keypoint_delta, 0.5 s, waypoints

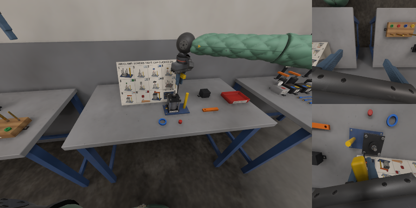R 141 310 566, 0 100 0, -89 0 -46, 17. L -598 60 466, 0 100 0, -99 0 10, 110. Base. Camera 507, 0 65 76, 100 0 0

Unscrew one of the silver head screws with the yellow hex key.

R495491499487501485513501514 L500500500500500500500500500 B500500500
